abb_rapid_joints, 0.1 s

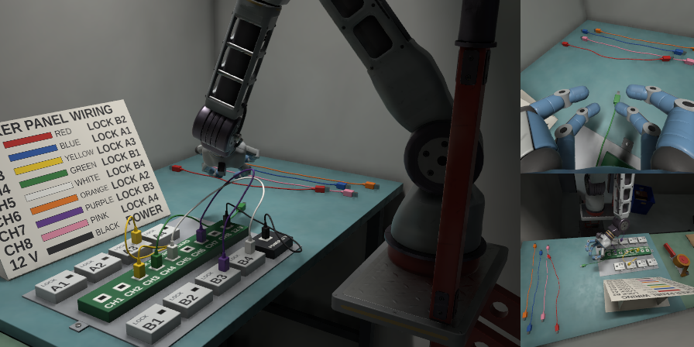R joints -13 31 129 89 -52 68, 796 -89 119, 39 -72 -57, -89 -46 -4, 46, tips 18 -30 130, 18 32 130, -18 19 147, -18 -19 146. Torso joints 391. Base. Camera 50 986 533, 50 -81 -31, -85 -53 1
MoveAbsJ [-12.6,31.0,129.1,88.7,-52.0,68.0], vmax, fine, tool0;
g_MoveTo 46.2;
Set_thumb [18.4,-30.4,130.0];
Set_index [18.4,31.8,130.3];
Set_middle [-18.4,19.4,146.5];
Set_ring [-18.4,-19.3,146.3];
Set_torso [391.4];
Set_base [0.0,0.0,0.0];

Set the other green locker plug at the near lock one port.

MoveAbsJ [-13.1,41.3,118.9,102.0,-60.7,68.2], vmax, fine, tool0;
Set_thumb [18.4,-29.7,129.7];
Set_index [18.4,31.7,129.9];
Set_middle [-18.4,20.0,146.2];
Set_ring [-18.4,-19.2,146.3];
Set_base [0.0,-0.1,0.0];
